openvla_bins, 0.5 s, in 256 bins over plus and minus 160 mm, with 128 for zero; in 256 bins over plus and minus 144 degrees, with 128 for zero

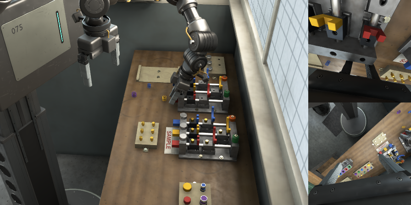R -143 -87 992, 0 78 63, 53 -54 65, 110. L 75 -18 1478, -38 70 60, -7 63 -78, 34. Base. Camera 964, 0 -78 -63

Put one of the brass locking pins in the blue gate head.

128 128 128 128 128 128 255 112 119 97 126 134 130 80 128 128 128
